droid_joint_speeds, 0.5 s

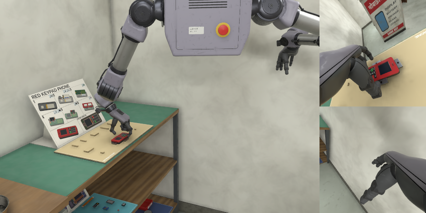R joints -13 72 124 46 -58 39, 456 -444 344, 0 0 -100, 100 0 0, 96, tips 15 -12 123, 26 105 124, 5 106 125, -16 106 122, -40 102 103. L joints 5 28 72 62 -94 -114, 337 394 32, 0 0 -100, 23 97 0, 46, tips 15 -6 114, 25 -89 116, 5 -44 74, -11 -40 66, -27 -38 59. Torso joints 674. Base. Camera -1131 97 648, 95 6 -30, 6 -100 -2

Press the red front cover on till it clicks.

[-0.01, 0.00, 0.00, 0.00, 0.00, 0.00, 0.00, 0.000, 0.000, 0.000, 0.000, 0.000, 0.000, 0.000, 0.000, 0.000, 0.000, 0.000, 0.000, 0.000, 0.000, 0.000, 0.04, -0.05, 0.48, 0.00, -0.25, 0.45, 0.59, 0.001, -0.016, 0.001, -0.002, 0.017, 0.000, 0.000, 0.000, 0.000, 0.000, 0.000, 0.000, 0.000, 0.000, 0.000, 0.001, 0.000, 0.000, 0.000]
